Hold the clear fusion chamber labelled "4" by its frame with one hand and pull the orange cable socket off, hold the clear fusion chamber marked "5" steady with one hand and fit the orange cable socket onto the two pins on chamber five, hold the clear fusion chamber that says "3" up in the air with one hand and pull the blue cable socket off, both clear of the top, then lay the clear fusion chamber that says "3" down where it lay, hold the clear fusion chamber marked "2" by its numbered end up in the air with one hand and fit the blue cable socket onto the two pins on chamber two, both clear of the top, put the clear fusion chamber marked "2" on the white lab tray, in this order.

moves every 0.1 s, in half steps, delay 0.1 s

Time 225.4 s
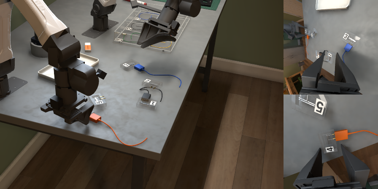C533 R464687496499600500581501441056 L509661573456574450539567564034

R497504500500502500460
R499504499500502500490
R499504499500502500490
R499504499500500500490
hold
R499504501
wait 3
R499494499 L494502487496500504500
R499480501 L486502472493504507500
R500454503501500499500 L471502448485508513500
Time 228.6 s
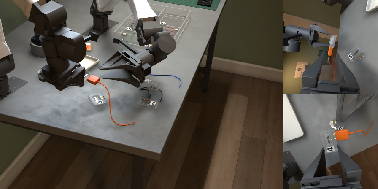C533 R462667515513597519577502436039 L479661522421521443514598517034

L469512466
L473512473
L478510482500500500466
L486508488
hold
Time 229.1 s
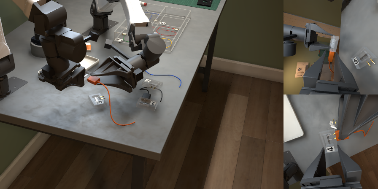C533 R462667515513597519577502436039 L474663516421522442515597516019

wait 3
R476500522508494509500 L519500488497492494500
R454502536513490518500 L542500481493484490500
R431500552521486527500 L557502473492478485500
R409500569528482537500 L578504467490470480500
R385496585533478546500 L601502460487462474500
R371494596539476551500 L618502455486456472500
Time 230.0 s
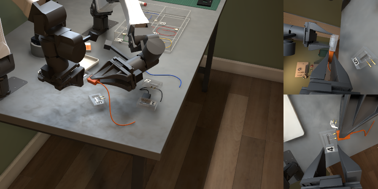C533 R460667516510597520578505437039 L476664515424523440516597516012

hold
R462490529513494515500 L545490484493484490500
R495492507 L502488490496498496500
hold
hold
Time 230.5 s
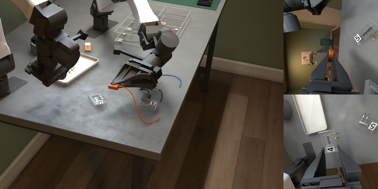C533 R445667526488593534579530447039 L489664510437527427523596515012

hold
hold
R509500489497498497500 L499498499499494499500
R521504470490500495500 L498498504496490498500
R543514440480500493500 L498500513493480501500
R560522411472502490500 L493498520490472504500
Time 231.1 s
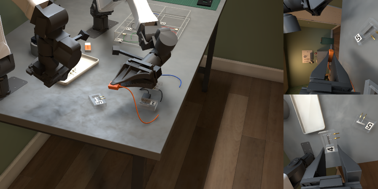C533 R447667524489594531580527446039 L489665510440526424523596515012

R570528390465502488500 L494496527488464505500
R575532383464502487500 L496492531487458506500
R567538396468502489500 L496490534485456508500
R555548415474502492500 L496492534485456508500
R535560446482500495500 L497494535485456508500
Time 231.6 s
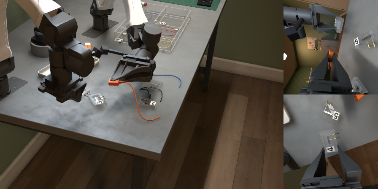C533 R461674502496600508580508440039 L489665516463517409515598513012

R520566471 L497494535485458508500
R506560486 L495494537485458508500
R500550497 L497494535484458506500
R499534499 L497492535486458505500
R499522499500500500521 L498492534487460506500
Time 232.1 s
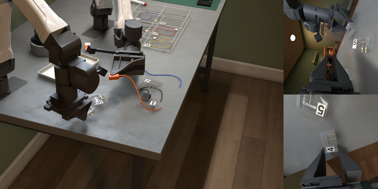C533 R464686497498600502580503440039 L488666523493507401506600507012

L499490528488468505500
L499492520490478504500
L499492511
L500490506
L500492503497498500500
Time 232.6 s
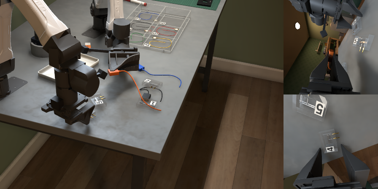C533 R464687497498600502580502440060 L488666528511502401502600502012

hold
R497504500
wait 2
R497490500
R497476500
R501456501500496500500
R506440503499492499500
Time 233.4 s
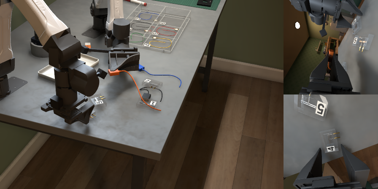C533 R464686497498600502580503440060 L488667528511502401502600503012

R511442509497482497500
R515456519499470499500
R519476526500460500500
R520486531500456500497
R520494531500454500500
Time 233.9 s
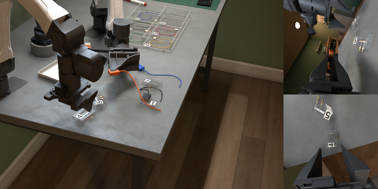C533 R466677500498600502588503453060 L488667528511502401502600503012

R521498532500452500500
R523498531499452501500
R523498531497452500495
R523498531497452500500
R518498532500452500500
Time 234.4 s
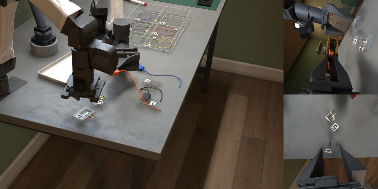C533 R471676506498600501599502485052 L488667528511502401502600503012

R521498532500452500500
R520498531499452501500
R523498531499454501500
R520498528499456501497
R516498523500466500497
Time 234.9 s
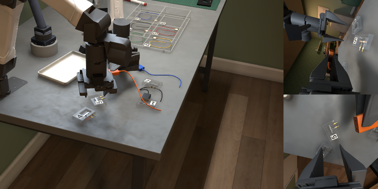C533 R475675513498600500598502520052 L488667528511502401502600503012

R510498517500474500500
hold
hold
hold
hold
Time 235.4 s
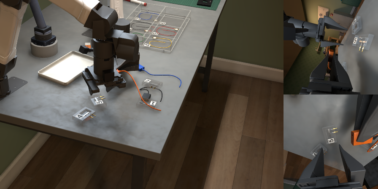C533 R478675516499600499593501536049 L488667528511502401502600503012

hold
R501520501
R503540503
R501558504499496501500
R498564504
R499556501
R500542500
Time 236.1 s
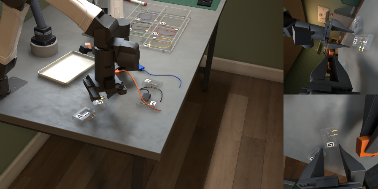C533 R478682517499600499593502537049 L488667528511502401502600503012

R500526500
hold
hold
R496506501499498501460
R497506500499498501460
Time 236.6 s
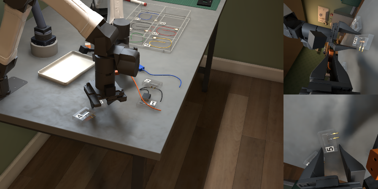C533 R479687517500600500593500536049 L488667528511502401502600503012

R497506500501500501460
R497506500501500501490
R499504501500498500490
R499504501500498500490
hold
R499506501
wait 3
R499492501
R499478501 L499490499
R497450497500500500500 L496490493
R500422492 L494492487
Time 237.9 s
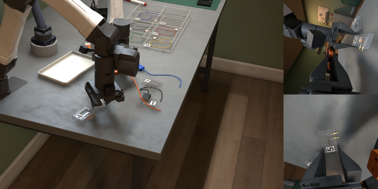C533 R478686517497600499593503537039 L488667528512503401502600503012

R495402483499502496500 L491492478499500499500
R486400472 L489496473
R480418469499504499500 L489500473501500499500
R480440475500504500500 L491506476501500499500
R487466485
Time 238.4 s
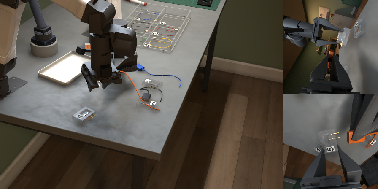C533 R475669512499600499594502535039 L486665524512502401503600502012

L498504491
R499490496
hold
L497502497
R504494502501504499500 L492506497503502500500
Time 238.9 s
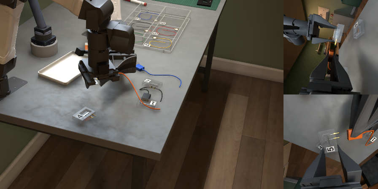C533 R474666511498600499594502534039 L486666523511502401503600502012

R505496506503508497500 L486508496
R505496506504510499500 L486508496503504500500
R504498504 L487506498503502500500
R503498506503504500500 L493506498503502500500
R501500501 L493504498
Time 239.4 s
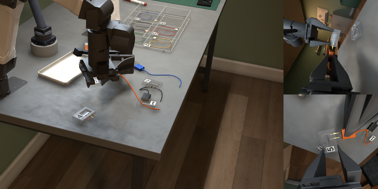C533 R475666512498600501595501531039 L484667523510504401503600504012

hold
hold
R503500503500502500500
R503500503497502500500
R503502503496502501500
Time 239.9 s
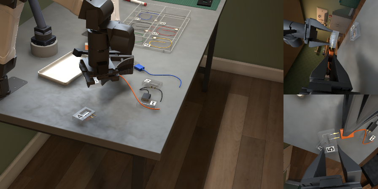C533 R475666513499600500595501530039 L483667523510504401503600504012

hold
R507500505499500499500 L493500498500502500500
R517498504500502494500 L485500498500506500500
R546496506498504480500 L458500498501516501500
R579492509499506469500 L434502498501526501500
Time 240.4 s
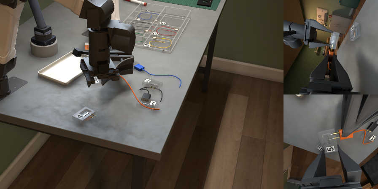C533 R476666513499600499596502529039 L483667523509504400503600504012

R579490509502508466500 L424500499500530500500
R570488509507508469500 L419494500
R569486508 L419492500497530500500
R569486508507508469500
hold
hold
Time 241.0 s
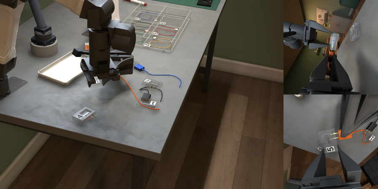C533 R476666513499600500596501529039 L482667523508504400503600504012

R594482512508510461500 L394496502500540500500
R618476517508510449500 L365496506500552500500
R643468521511512438500 L339498511499560501500
R669460525515514427500 L317496515499570501500
R691448529517516417500 L292496521499580501500
R712434534520516406500 L271494527499588501500
R726414532521516398500 L266486528497592503500
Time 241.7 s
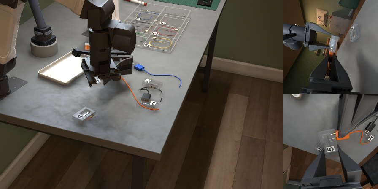C533 R478666514501600501596499529039 L480667523506504400504600504012

R738402536522516391500 L261482531496594504500
R730422537522516399500 L248496537499598501500
R719442539521516408500 L236510542501602499500
R723436538522516405500 L242504540500600500500
R730422537523518398500 L260492537497594503500
R712430532519516405500 L286488529497584503500
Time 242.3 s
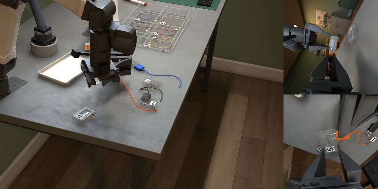C533 R477667514499600500596501529039 L479668523505505400504600505012

R684446525515514419500 L312494522497574503500
R656458520513514431500 L341494515499562501500
R628468516510512442500 L371494509499550501500
R601476513506510456500 L401496507499538501500
R572484508504508469500 L429496502499526501500
R544488504502504482500 L459496502500516500500
R514494501500502494500 L490498501500504500500
R485496498498498507500 L521500502500492500500
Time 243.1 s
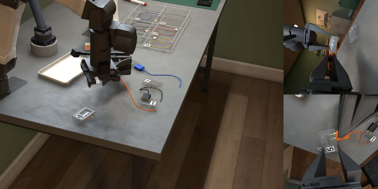C533 R476667513497600500595503530039 L481667522508504400503600505012

R459496494496496517500 L547500504500482500500
R458496495498496518500 L549500504500482500500
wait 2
R480496499500498508500 L521498502500492500500
R497496500500500500500 L503498500500500500522
R499496499 L499498501
R497498497500500500500
hold
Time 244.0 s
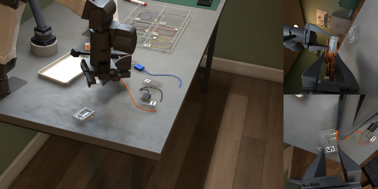C533 R475667513497600499595503530039 L482667522509504400503600505034

L503498503
L501498513
R497498500 L500498530
R505508509499496499500 L504496555500502500500
R513522515499492496500 L516492574497504500500
R519548521500488494500 L541486584497510500500
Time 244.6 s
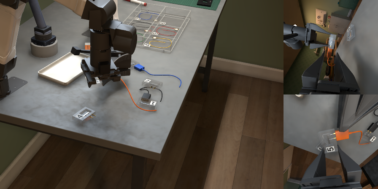C533 R476667514497600499595503531039 L482668528508505400503600506034

R519570521500486494500 L561482585497516500500
R511582515 L581476583497522500500
R501580507 L591474582496526501500
R497564503 L595474581496528501500
R498548504 L598476581499528501500
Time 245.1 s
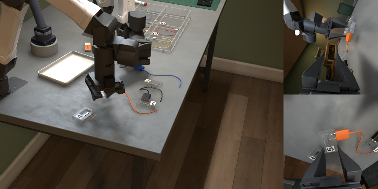C533 R479681516500600498593500536039 L497664545495503400503600503034

R498534504 L599474580497528500500
R500524503501498501511 L601470579497526500500
R498512504 L597472577497526500500
L590478572497524500500
R500502503501498499500 L572488559499520501500
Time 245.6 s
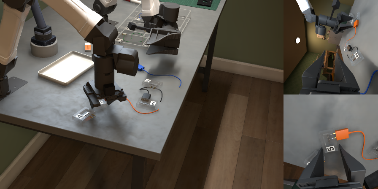C533 R479687516500600498593501537050 L518659561476502403503600501034

R500504503 L552494542499514501500
L530498524
L514498512
hold
hold
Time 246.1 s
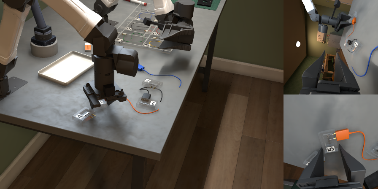C533 R479687516500600499593500537050 L527658568468501405503600500034

R499486501
R500472503500498500503
R502452514501494499500
R507440523502490496503
R515446549502480490500
R522460575504470486503
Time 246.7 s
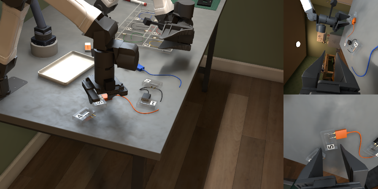C533 R478681518500600499592500539056 L527658568468501405503600500034

R525476596506462486500
R532486606506456483500
R533488611506454483500
R534490612508454482500
R533492613506454483500
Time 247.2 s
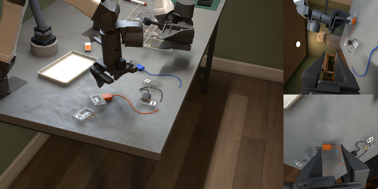C533 R484676536510599504578490562059 L527658568468501405503600500034

R531498612506454483500
R530500613506454483500
R531500612508454485500
R531498612508454485500
R529496606505456485500
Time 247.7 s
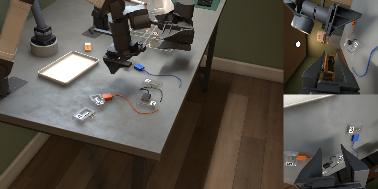C533 R491675560519597514551478583059 L527658568468501405503600500034

R521498586504456486500
R514500563498452486500
R510500537490426483500
R505500520480398475500
R502502509473378470500
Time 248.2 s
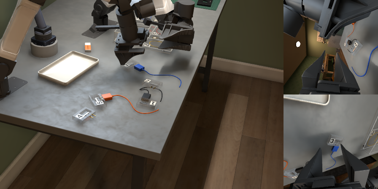C533 R496675576523595522516474595059 L527658568468501405503600500034

R501502504470376470500
R501502501474396475500
R503502503481424482500
R501502501488456489500
hold
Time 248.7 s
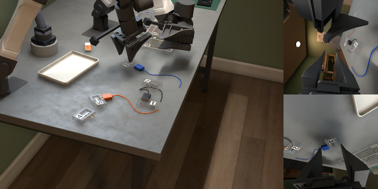C533 R496675577523594523439496579059 L527658568468501405503600500034

hold
R500520503499496499500
R501538507
R502554509500494497500
R504558507
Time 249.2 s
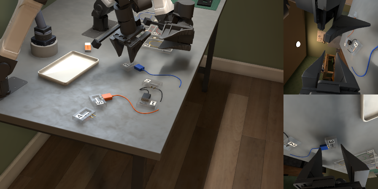C533 R496677578524594523432500573059 L527658568468501405503600500034

R501552504
R500542503
hold
hold
hold
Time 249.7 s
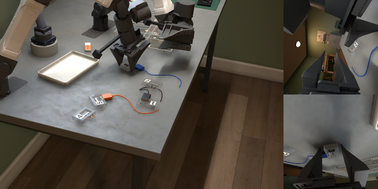C533 R497686579525594523431500572059 L527658568468501405503600500034

R499510501499498501460
R499510501499498501460
R500508500499498499460
R501508499499500499490
R503510497499500499490
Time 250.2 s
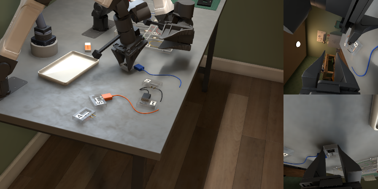C533 R496686579524594524430500572039 L527658568468501405503600500034

R503510497497500500490
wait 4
R501498499
R501486499499500499500 L500500500
R501462499 L491500502501502501500
R499436499500498497500 L480502508501504501500
R492412491502492496500 L455500516501508501500
R480402483502486496500 L429498523500512500500
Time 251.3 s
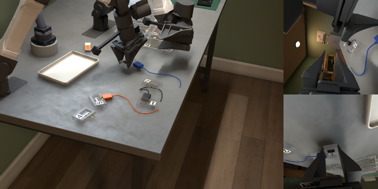C533 R496681578523595523430499572039 L525658568467501406502600500034

R462404467502478496500 L409496528499516499500
R449412452500472497500 L399496532497518497500
R442420442500470497500 L399498532499518499500
R442432442501470499500 L406498531499516499500
R450448454500476500500 L425498525499512499500
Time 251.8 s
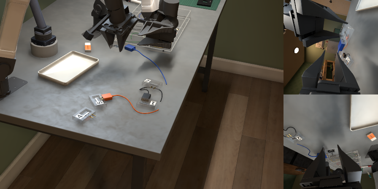C533 R486663570520594527419501558039 L506658575457501410502600500034

R463464468500482500500 L448498517499510499500
R480478483 L471498510
L486498505
hold
hold
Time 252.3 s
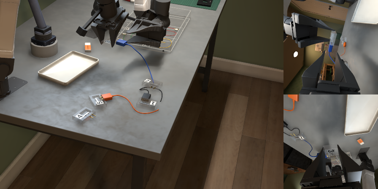C533 R481657565517594528413500550039 L498658577452501412502600500034

L489498491
L484498479500500497500
L480500466
L481500458500500497500
L481498458
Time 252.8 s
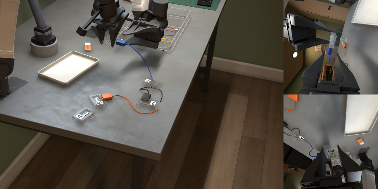C533 R481657565517595528413500550039 L495658574452501412503600500034

L482500459
L485504468
L488506475
L494504484
hold
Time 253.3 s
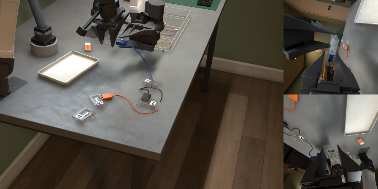C533 R481657565517595528413500550039 L492658567452501412504600499034

hold
L500502497503500500466
hold
hold
hold
